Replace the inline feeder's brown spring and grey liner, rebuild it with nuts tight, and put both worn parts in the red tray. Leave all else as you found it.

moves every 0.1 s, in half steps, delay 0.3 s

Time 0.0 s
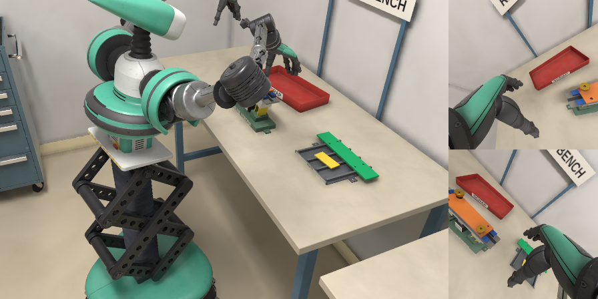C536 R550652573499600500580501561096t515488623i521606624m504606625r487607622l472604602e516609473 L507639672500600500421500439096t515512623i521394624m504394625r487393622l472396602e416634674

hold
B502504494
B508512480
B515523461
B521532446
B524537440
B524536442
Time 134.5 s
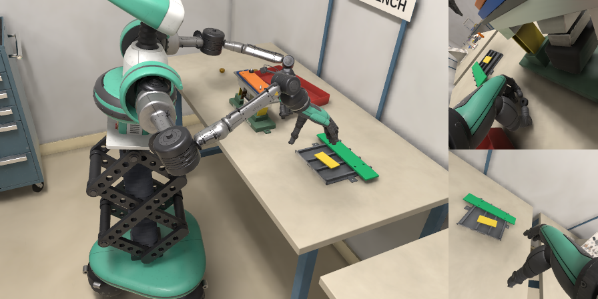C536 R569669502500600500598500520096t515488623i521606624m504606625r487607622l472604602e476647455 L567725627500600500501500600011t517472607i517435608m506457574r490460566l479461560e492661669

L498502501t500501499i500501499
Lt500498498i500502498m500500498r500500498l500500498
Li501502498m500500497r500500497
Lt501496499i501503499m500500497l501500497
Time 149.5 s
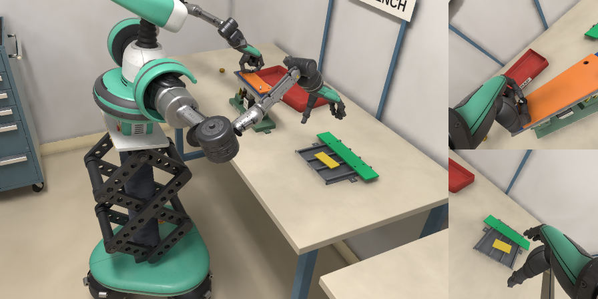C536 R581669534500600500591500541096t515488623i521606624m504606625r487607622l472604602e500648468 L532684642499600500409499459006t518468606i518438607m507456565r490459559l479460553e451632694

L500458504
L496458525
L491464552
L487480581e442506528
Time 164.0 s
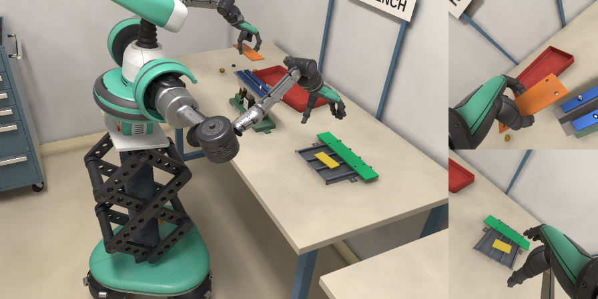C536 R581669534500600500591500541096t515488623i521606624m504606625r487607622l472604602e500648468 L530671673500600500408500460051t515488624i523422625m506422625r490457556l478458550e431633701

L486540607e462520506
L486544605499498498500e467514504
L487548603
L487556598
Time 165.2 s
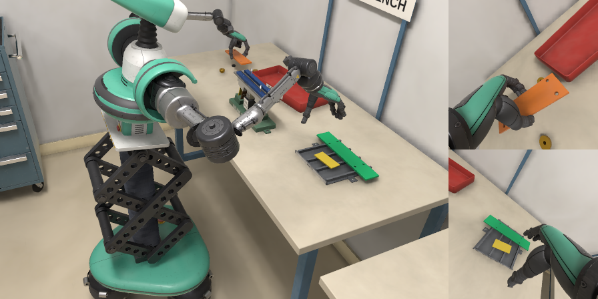C536 R581669534500600500591500541096t515488623i521606624m504606625r487607622l472604602e500648468 L522706734500600499409500459051t515488624i523422625m506422625r490457556l478458550e418648705

L501518497
hold
hold
hold
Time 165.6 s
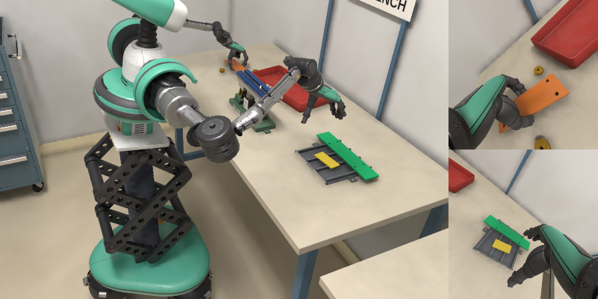C536 R581669534500600500591500541096t515488623i521606624m504606625r487607622l472604602e500648468 L521719737500600500409500459051t515488624i524422625m506422625r490457556l478458550e420650705

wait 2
Lt500490499i499505499m500505499
Lt500501500i500501500m500501500
L500498500i500499500m500499500
L498496501t500501500i500498500m500498500
L498484501t500501500i500497500m500497500
L500470500t500502500i500497500m500497500
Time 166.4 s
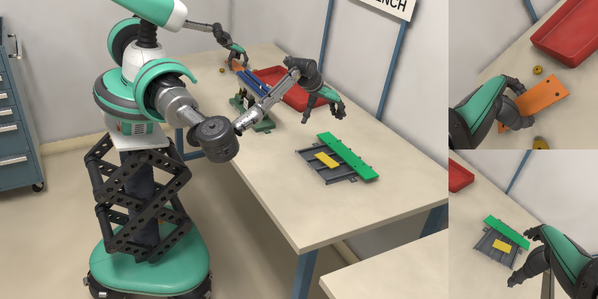C536 R581669534500600500591500541096t515488623i521606624m504606625r487607622l472604602e500648468 L521720736500600500409500459053t515490624i524422625m506422625r490457556l478458550e420651705

L501454497t500505500i500493500m500494500r500500503l500501503
L501444491t500503500r500501503
L503428473t500501500m500496500r500502507l501502506
L506420453r500501504l501501503
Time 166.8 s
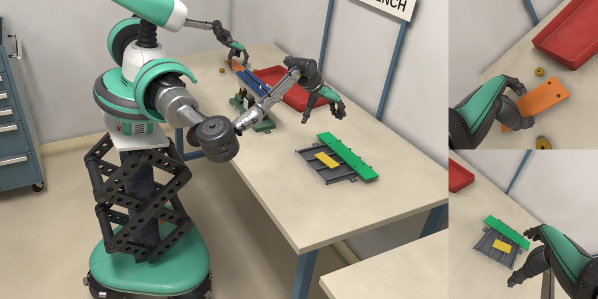C536 R581669534500600500591500541096t515488623i521606624m504606625r487607622l472604602e500648468 L521716736500600500409500459058t515492624i524418626m506418625r490457556l478458551e420650705

L510418435r500500504
L511426421r500500502l500500502
L514436412r500500502e508478499
L517446406r500500502e510476498
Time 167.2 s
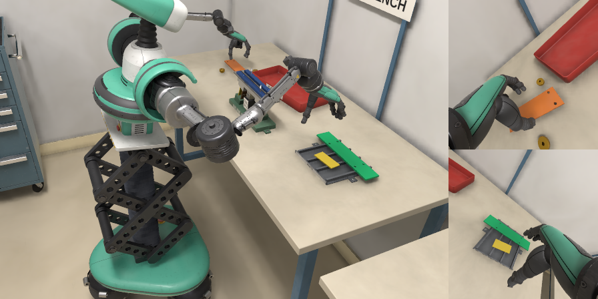C536 R581669534500600500591500541096t515488623i521606624m504606625r487607622l472604602e500648468 L522701730500600500409500459065t515494624i524413625m507414625r490459562l479460556e417647705

L516450405r500500502l500500502
L515456403
L517458400r500501501
L517462400
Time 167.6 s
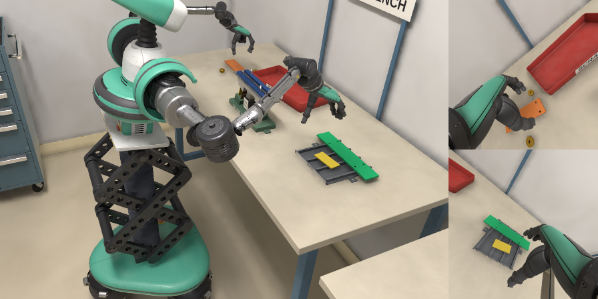C536 R581669534500600500591500541096t515488623i521606624m504606625r487607622l472604602e500647468 L526688711501600500409501459065t515493624i524413625m507413625r490459565l478460558e418643704

L518464398e542474493
L518468398e548472491
L517470396e552472485
L517476396e555470482
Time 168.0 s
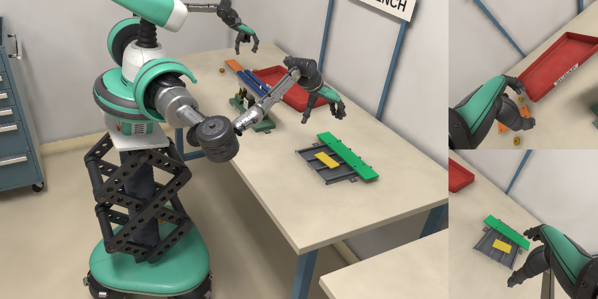C536 R581669534500600500591500541096t515488623i521606624m504606625r487607622l472604602e500647468 L529680691500600500409500459065t515493624i524413625m507413625r490460566l478460559e423640704

L517476396
L516478394
L516482394
L516484394
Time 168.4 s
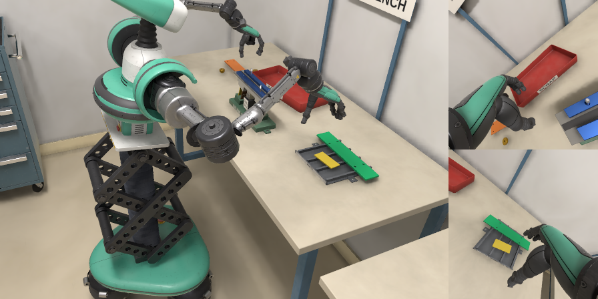C536 R581669534500600500591500541096t515488623i521606624m504606625r487607622l472604602e500648468 L533674669500600500409500459065t515493624i524413625m507413625r490460566l478460559e434634701

L519488395e569472455
L519492395500500500500e569472449
L518502398e567478445
L514510405e562488447
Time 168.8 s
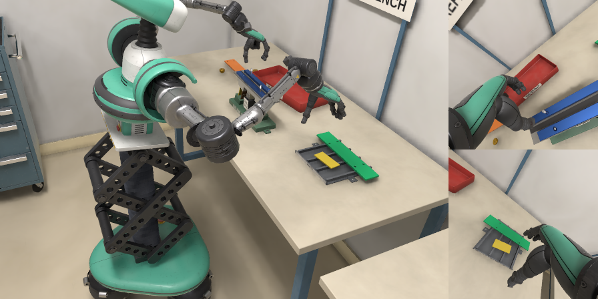C536 R581669534500600500591500541096t515488623i521606624m504606625r487607622l472604602e500648468 L537670647500600500409500459065t515493624i524413625m507413625r490460566l478460559e447629695

L508522435e542496463
L505528468e524508483
L501524491e508508497
L500516500e503508501
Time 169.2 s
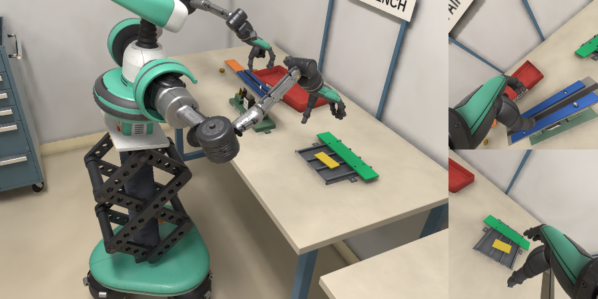C536 R581669534500600500591500541096t515488623i521606624m504606625r487607622l472604602e500648468 L541671627500600500409500459065t515493624i524413625m507413625r490460566l478460559e461624684

hold
hold
hold
hold
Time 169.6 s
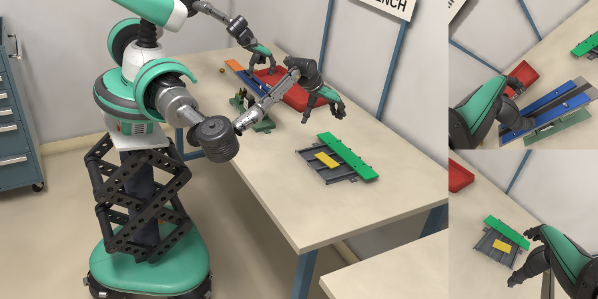C536 R581669534500600500591500541096t515488623i521606624m504606625r487607622l472604602e500648468 L541676625500600500409500459065t515493624i524413625m507413625r490460566l478460559e464625682

hold
L500504500t500494500i500505500m500506500
L499506498t500488500i500511500m500511500
L499508498501500502500t500488500i500512500m500512500
L499508498t500489500i500512500m500512500
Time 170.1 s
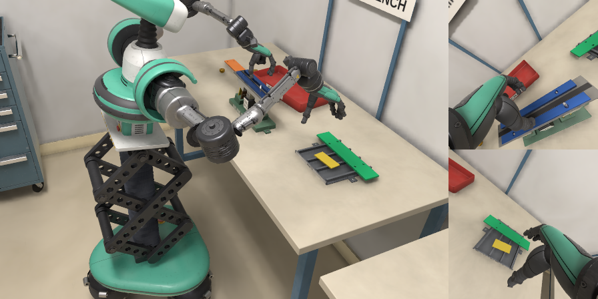C536 R581669534500600500591500541096t515488623i521606624m504606625r487607622l472604602e500648468 L541676625500600500409500459065t515493624i524413625m507414625r490460566l478460559e464626682

L500508500t500490500i500512500m500511500
L500508500t500491500i500506500m500504500
L500508500t500497500i500505500m500504500
L500510500t500497500
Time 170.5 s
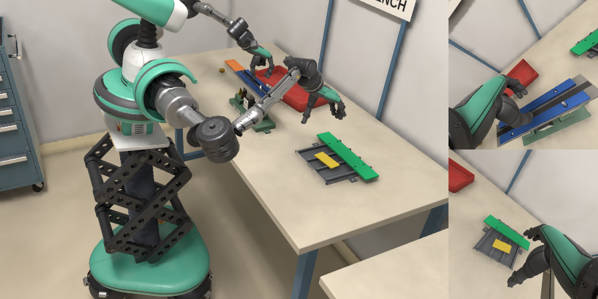C536 R581669534500600500591500541096t515488623i521606624m504606625r487607622l472604602e500648468 L541678625499600500409499459037t515480624i524428626m507428625r490460566l478460559e465626682

L499518498i499503500
L499526498t500491498i499505499m500504499r500500498l501500499
L498524501t500498500i500501500m500501500r500499500l501501500
L498516501t500501500i500499500r500500501
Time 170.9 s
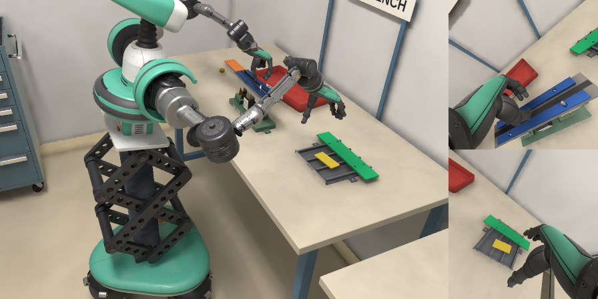C536 R581669534500600500591500541096t515488623i521606624m504606625r487607622l472604602e500648468 L541680625500600500409500459025t515474624i524434626m507434625r490460566l478460559e465627682

Lr500500501
hold
hold
L500500500t500497501i500505500m500504501
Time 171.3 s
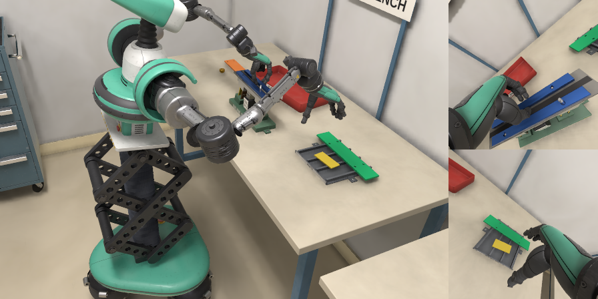C536 R581669534500600500591500541096t515488623i521606624m504606625r487607622l472604602e500648468 L541684625500600500409500459021t515471624i524435625m507435625r490460566l479461559e466629682

Lm500504500
Lt500499500i500505500m500505500
Lt500501500i500506500m500506500
Li500501500
Lt500491498i500502499m500501499
Lt501483496i499504498m499502498r500500497l500499498
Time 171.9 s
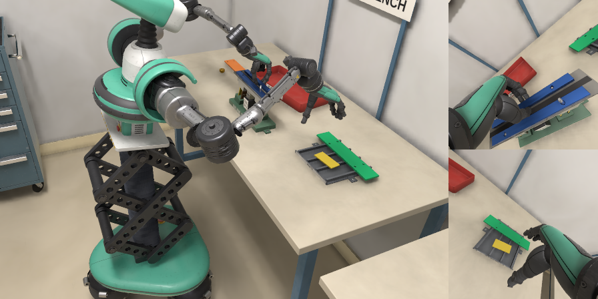C536 R581669534500600500591500541096t515488623i521606624m504606625r487607622l472604602e500648468 L541683625499600500409499459016t515470625i524439626m507439625r490460566l479461559e466629682

Lt502478493i499507497m499505496l501500497
Lt502481494i498508497m499507496r500500497l501500497
Li498510497m500509496r500500497l501500498
Lr500500497l500500498
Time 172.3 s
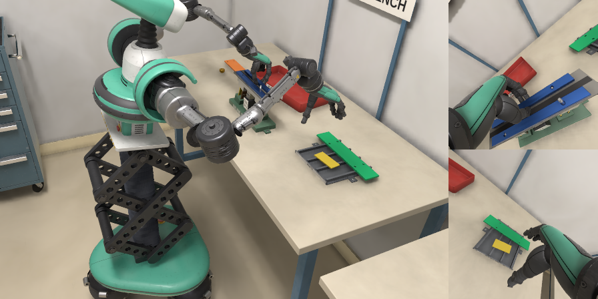C536 R581669534500600500591500541096t515488623i521606624m504606625r487607622l472604602e500648468 L541684625499600500409499459014t515469624i524440626m506440626r490460565l479461558e466629682

Lr500500497l500500498
hold
Lr500499497l500499498
L501498502
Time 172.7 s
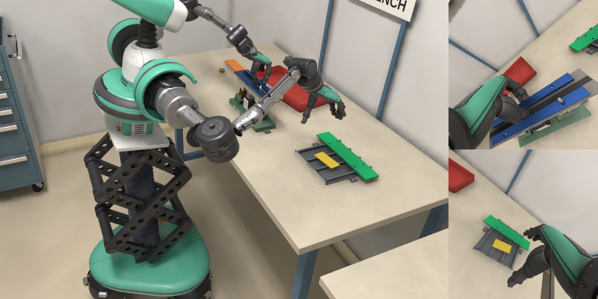C536 R581669534500600500591500541096t515488623i521606624m504606625r487607622l472604602e500648468 L541684625499600500409499459013t515468624i523440626m507440625r490460561l479461555e466629682

L500488500
L500476500r499499498l500499498
L500468500
L500464500e494478496
L499464498r500498499l500499499e494478496
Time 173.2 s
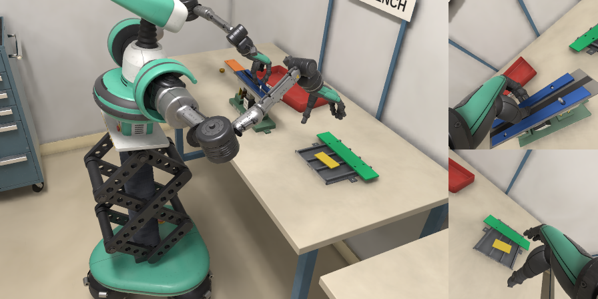C536 R581669534500600500591500541096t515488623i521606624m504606625r487607622l472604602e500648468 L541683625499600500409499459013t515468624i523440626m507440625r490459558l479460553e466629682

L499466498
L498472501
L500476500
L500486500
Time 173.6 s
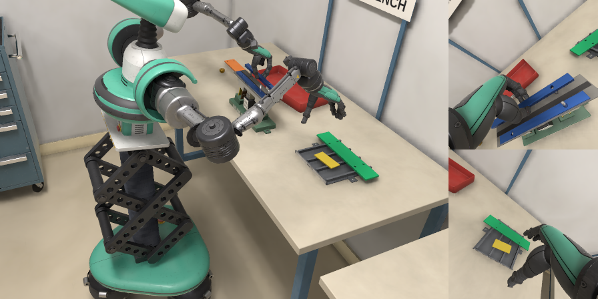C536 R581669534500600500591500541096t515488623i521606624m504606625r487607622l472604602e500648468 L541676625500600500409500459013t515468624i523440626m507440625r490458556l478459551e465625681

hold
hold
hold
hold
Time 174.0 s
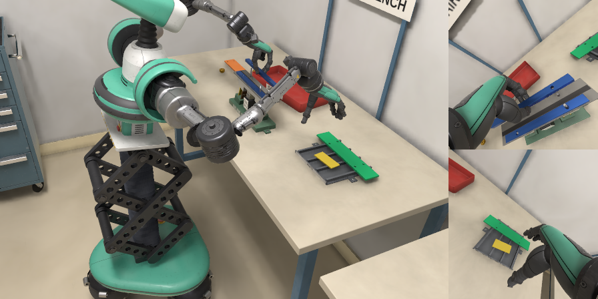C536 R581669534500600500591500541096t515488623i521606624m504606625r487607622l472604602e500648468 L541672625500600500409500459013t515468624i523440626m507440625r490457556l478458551e464624681

L498482501
L494466507
L478454527
L459454551
L441466573e425498555
L432486582e415510559
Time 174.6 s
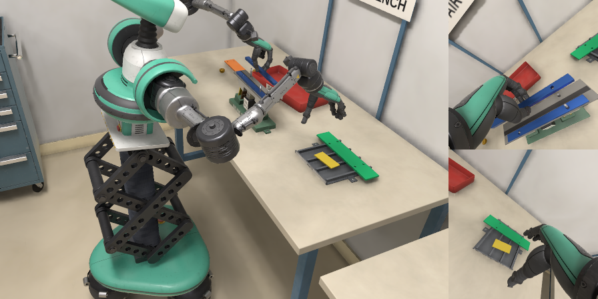C536 R581669534500600500591500541096t515488623i521606624m504606625r487607622l472604602e500648468 L540669625500600500409500459013t515468624i523440626m507440625r490457556l478458551e464623681

L430504583e407522560
L432514582e405532554
L434524582e401542549
L434530582e397544540
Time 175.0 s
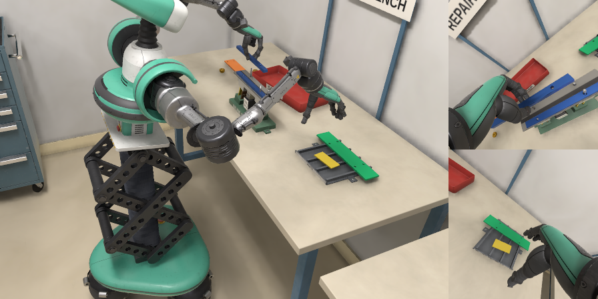C536 R581669534500600500591500541096t515488623i521606624m504606625r487607622l472604602e500648468 L530662638500600500409500459013t515468624i523440626m507440625r490457556l478458551e450623691

L435538579e392544531
L437542578502502499500
L438548576
L441554573
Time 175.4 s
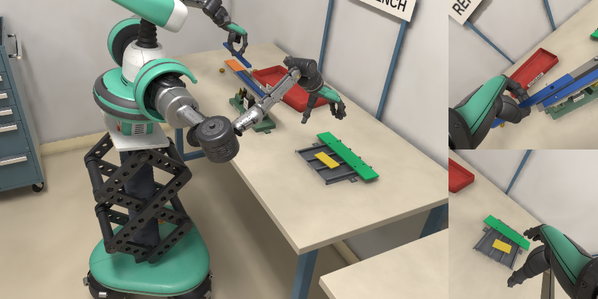C536 R581669534500600500591500541096t515488623i521606624m504606625r487607622l472604602e500648468 L516667655500600500409500459013t515468624i523440626m507440625r490457556l478458551e429631701

L444564568
L449570564
L453578558
L457582552
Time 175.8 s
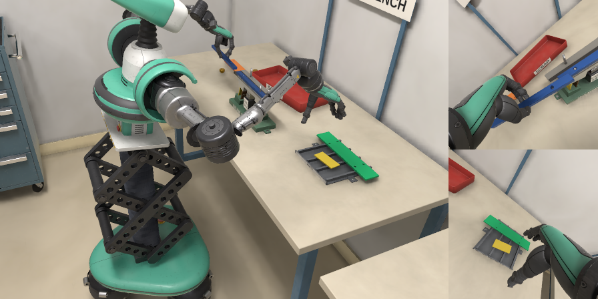C536 R581669534500600500591500541096t515488623i521606624m504606625r487607622l472604602e500648468 L503677671501600500408501460013t515468624i523440626m507440625r490457556l478458551e407642704

L465590545
L473596536
L479598525
L487592516
